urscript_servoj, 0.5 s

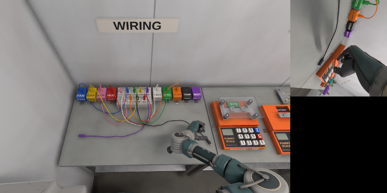R joints 109 80 -147 120 10 -80 41, 416 -495 83, -9 -88 -46, 98 1 -21, 13, tips 15 27 124, 15 66 125, 7 44 74, -10 40 66, -21 39 60. Torso joints 688. Base. Camera 114 -176 910, 54 -2 -84, -2 -100 1
servoj([1.8983, 1.3892, -2.5633, 2.0984, 0.1781, -1.3925, 0.7211])
rq_move(221)
set_thumb([0.015, 0.027, 0.124])
set_index([0.015, 0.066, 0.125])
set_middle([0.007, 0.044, 0.074])
set_ring([-0.010, 0.040, 0.066])
set_little([-0.021, 0.039, 0.060])
set_torso([0.688])
set_base([0.000, 0.000, 0.0000])

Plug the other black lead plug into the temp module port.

servoj([1.7474, 1.1687, -2.4193, 1.9117, 0.4678, -1.5917, 1.0355])
rq_move(220)
set_thumb([0.015, 0.026, 0.124])
set_ring([-0.010, 0.040, 0.065])
set_base([0.000, 0.000, 0.0003])
